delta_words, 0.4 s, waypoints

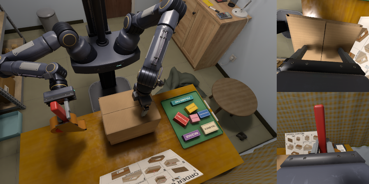R -252 559 217, 36 8 -93, -93 -1 -36, 22. L 51 682 347, -8 100 -3, 35 0 -94, 109. Base. Camera 918, 6 85 52, 100 -7 0

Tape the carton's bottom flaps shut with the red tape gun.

R right 19 up 6 away 21 tipnear 1 cw 1 tipright 11 close 22 L down 7 away 1 tipaway 0 open 1 B500500500
